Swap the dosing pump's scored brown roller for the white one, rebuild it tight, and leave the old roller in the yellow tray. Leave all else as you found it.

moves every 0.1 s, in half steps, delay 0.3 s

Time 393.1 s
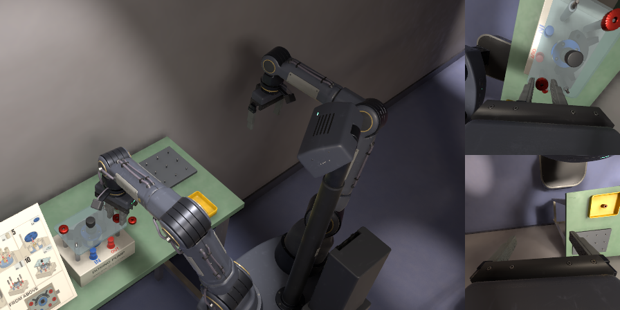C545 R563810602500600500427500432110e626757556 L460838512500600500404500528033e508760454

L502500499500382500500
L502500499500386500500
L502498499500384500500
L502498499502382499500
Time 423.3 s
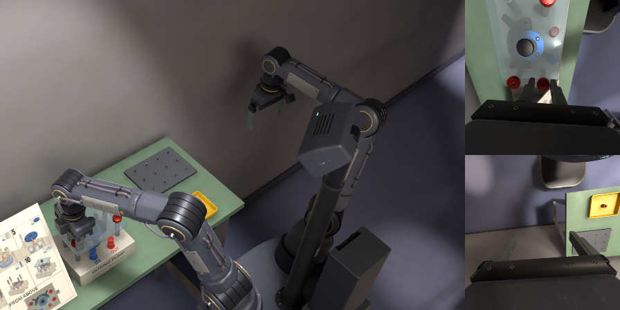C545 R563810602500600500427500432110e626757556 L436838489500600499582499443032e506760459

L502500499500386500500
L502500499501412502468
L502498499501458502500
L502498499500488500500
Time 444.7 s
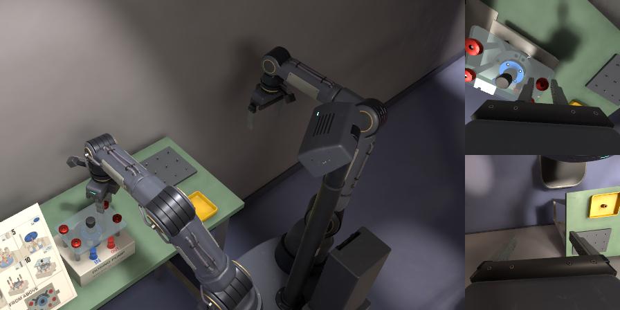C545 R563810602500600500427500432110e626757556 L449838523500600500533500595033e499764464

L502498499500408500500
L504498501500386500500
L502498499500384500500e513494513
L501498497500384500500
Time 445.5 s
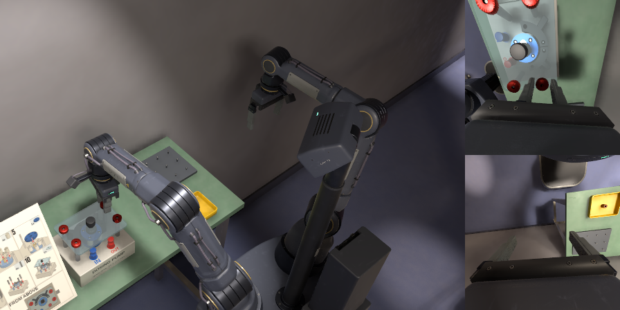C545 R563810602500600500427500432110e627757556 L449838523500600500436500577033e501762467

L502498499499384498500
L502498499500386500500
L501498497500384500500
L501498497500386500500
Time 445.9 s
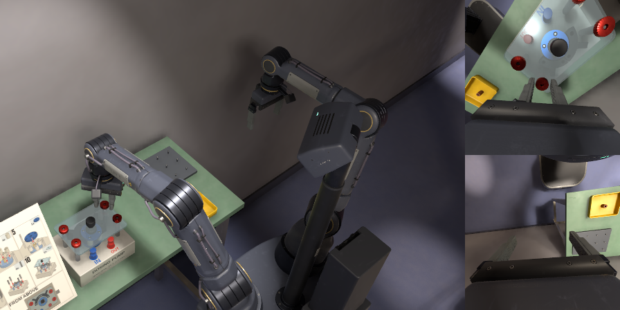C545 R563810602500600500427500432110e627757556 L449838523500600500401500490033e503761469

L502498499500384500500
L502498499500386500500
L502498499500382500500
L502498499500386500500
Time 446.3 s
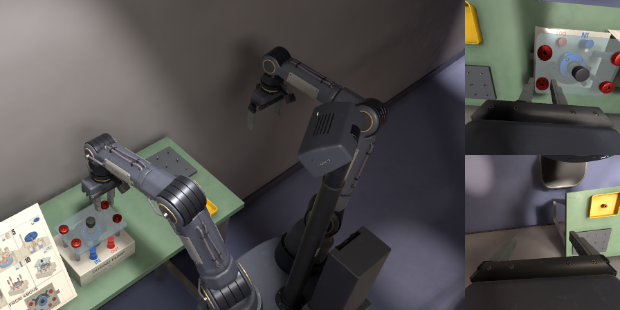C545 R563810602500600500427500432110e627757556 L449838523500600500444500417033e505761471

L499498498500384500500e513496521
L499500498500384500500
L502500499500384500500
L501498497500384500500
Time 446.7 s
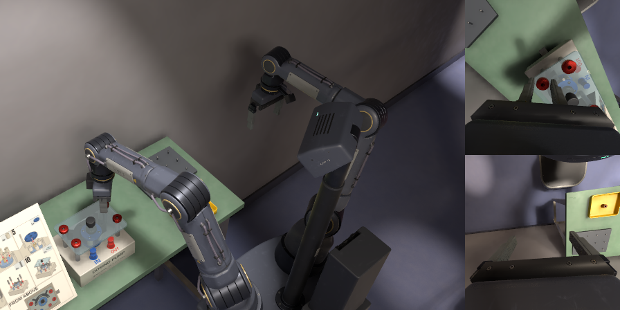C545 R563810602500600500427500432110e627757556 L449838523500600500529500404033e508760474

L501498497500386500500
L502498499500386500500
L502498499500394500468
L502498499500434500500
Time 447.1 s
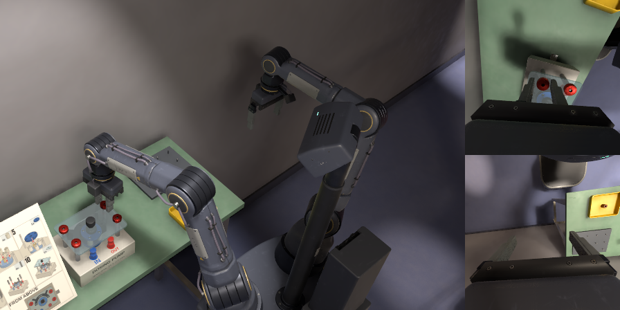C545 R563810602500600500427500432110e627757556 L449838523500600500592500462033e510759478

L502500499500476500500
hold
hold
hold
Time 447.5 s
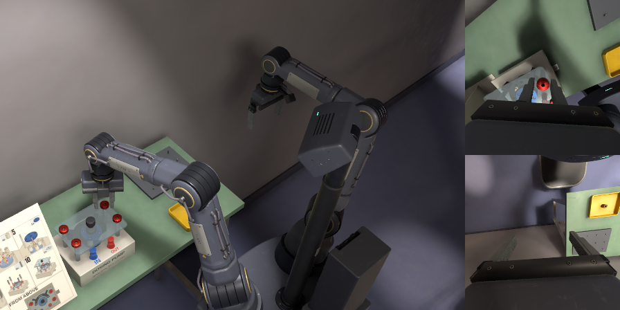C545 R563810602500600500427500432110e627757556 L449837523500600500598500521033e512759481

L501498497500508500500
L501498497500548500500
L501498497501592502500
L499498498501614502500
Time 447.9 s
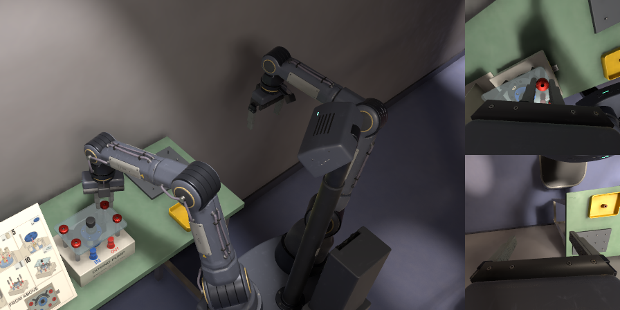C545 R563810602500600500427500432110e627757556 L450838523500600500597500522025e512759481

L499498498500616500500
L499498498502616499500
L499498498503614501500
L497498499501616502500
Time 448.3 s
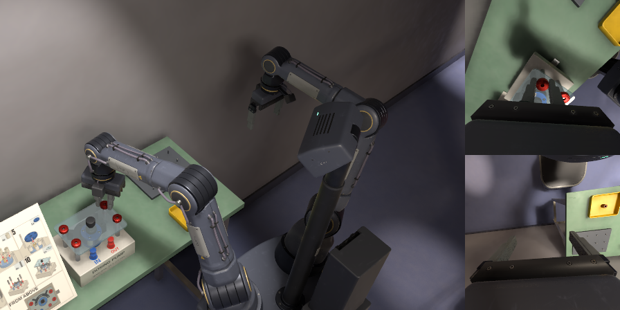C545 R563810602500600500427500432110e627757556 L450838523500600499589500455025e509759477

L497498499501614502500
L497498499503616501500
L497498499503616501500
L497498499503616501500
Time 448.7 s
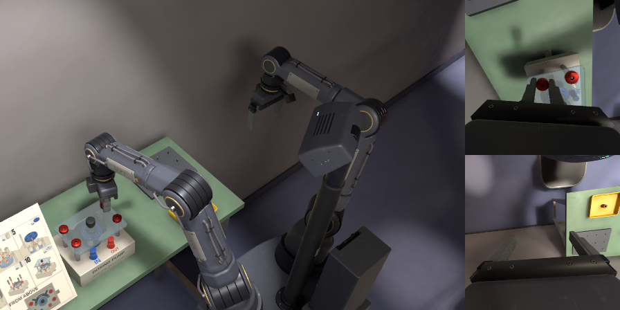C545 R563810602500600500427500432110e627757556 L450838523500600499524499403025e507760473

L498498501503616501500
L498498501503616501500
L498498501503618501500
L498498501502616499500
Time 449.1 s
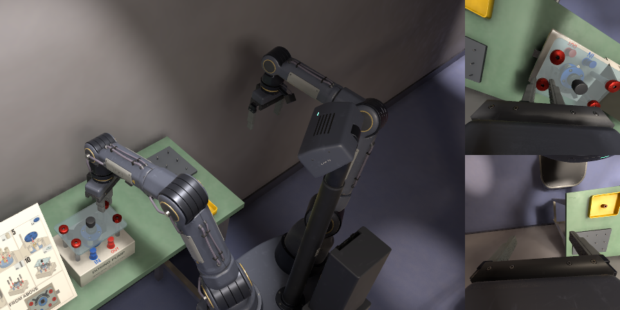C545 R563810602500600500427500432110e626757556 L450838523500600499440500420025e505761470

L499498503502614499500
L501498502502616499500
L501498502502616499500
L501498502502618499500
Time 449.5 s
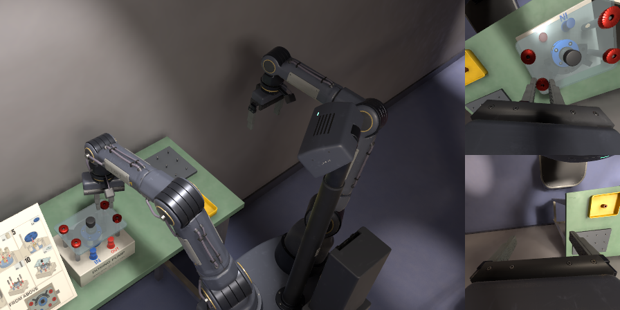C545 R563810602500600500427500432110e626757556 L450838523500600499400500495025e502762468

L501498502502616499500
L503498501502616499500
L503498501502616499500
L502498499502616499500
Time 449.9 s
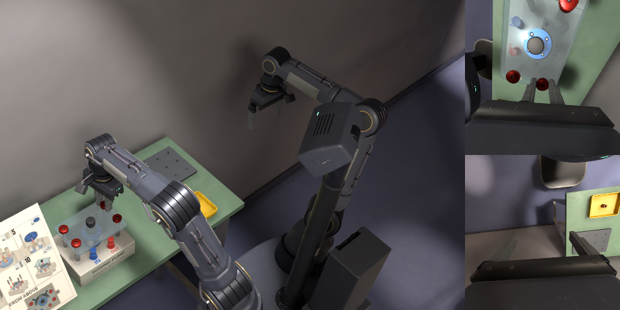C545 R563810602500600500427500432110e626757556 L449838523500600499432501574025e501762466

L502498499502610499500
L502498499502566499500
hold
L502498499500504500500
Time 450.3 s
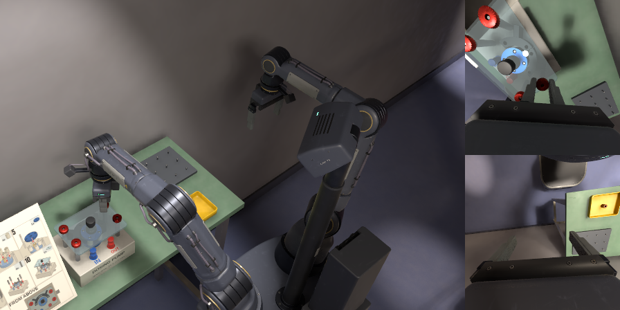C545 R563810602500600500427500432110e627757556 L449838523500600499513501599025e499763464

hold
hold
L502498499502500499510
L502498499500500500507
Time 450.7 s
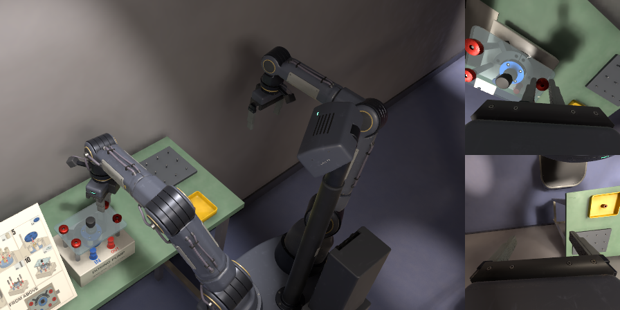C545 R563810602500600500427500432110e627757556 L449838523500600499532501595025e499764464

hold
hold
L501498497502492499500
L501498497500450500500
L501500497500406500500
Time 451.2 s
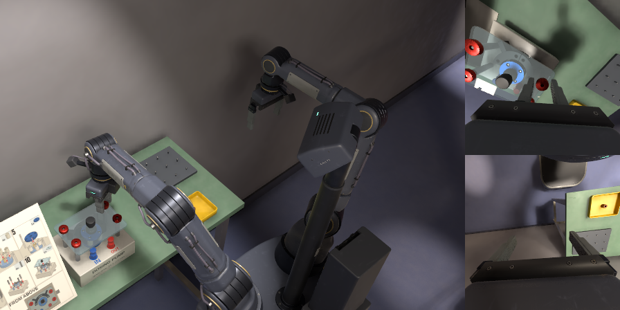C545 R563810602500600500427500432110e627757556 L449838523500600499532501595032e499764464

L503500501500386500500
L502498499500386500500e512494515
L502498499500386500500
L502498499500386500500
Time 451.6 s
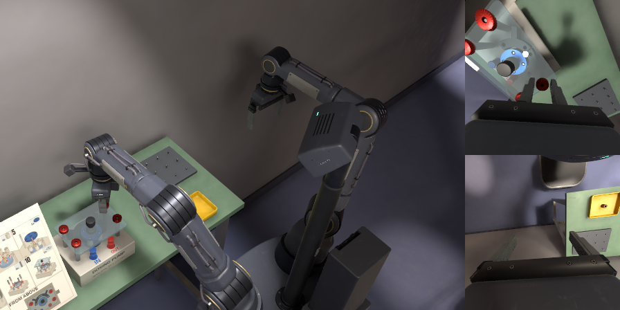C545 R563810602500600500427500432110e627757556 L449838523500600500474500597032e500763465

L501498497500384500500
L501498497500384500500
L502500499499384498500
L502500499499384498500
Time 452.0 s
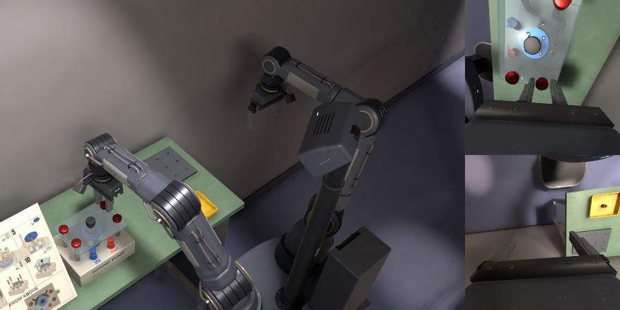C545 R563810602500600500427500432110e627757556 L449838523500600500409500542032e502762467

L502498499500382500500
L501498497500384500500
L502498499500386500500
L502498499500386500500
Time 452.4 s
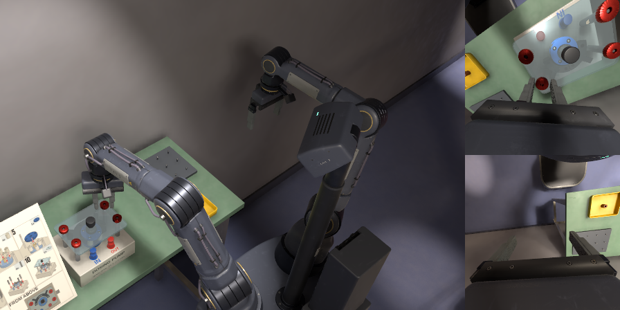C545 R563810602500600500427500432110e627757556 L449838523500600500410500457032e504761470

L502498499500382500500
L501500497500386500500
L501500497500384500500
L502498499500384500500
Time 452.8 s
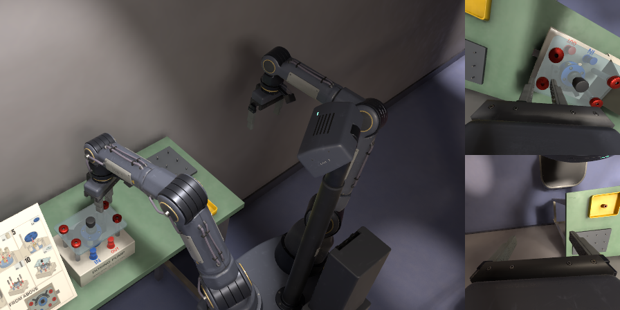C545 R563810602500600500427500432110e627757556 L449838523500600500475500403032e506760472

L502498499500384500500
L502498499500384500500e514498523
L502498499500384500500
L502498499500384500500
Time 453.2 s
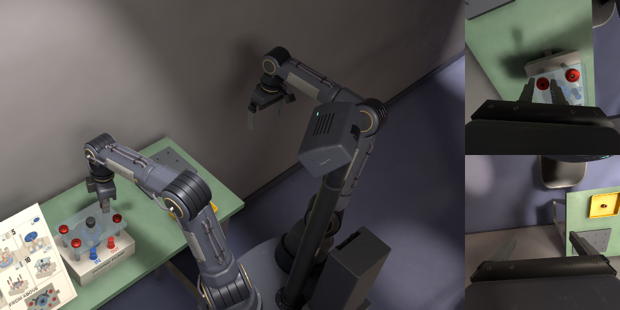C545 R563810602500600500427500432110e627757556 L449838523500600500558500419032e508760474

L501500497500384500500
L501500497500394500468
L502498499500432500500
hold
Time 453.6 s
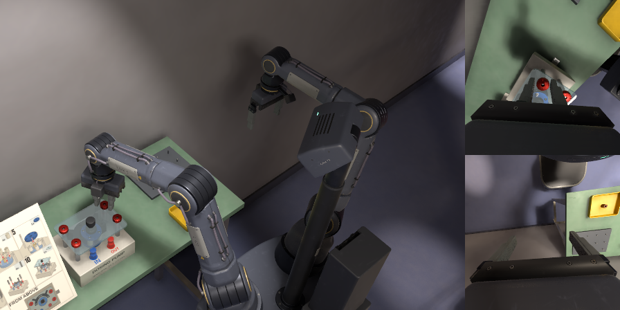C545 R563810602500600500427500432110e627757556 L449838523500600500600500493032e511759479

L501498497500496500500
hold
hold
L499498498500510500500
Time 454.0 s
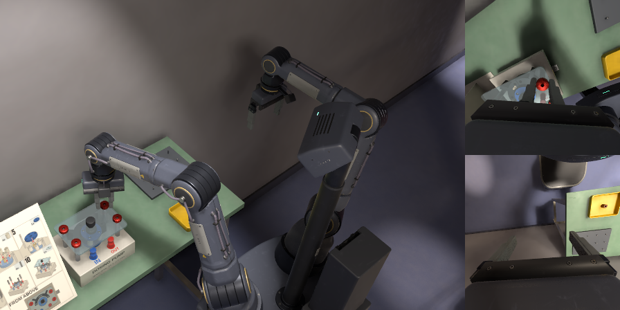C545 R563810602500600500427500432110e627757556 L450838523500600500597500523025e512759481

L499500498500550500500
L499500498502592499500
L499500498502612499500
L499500498500614500500
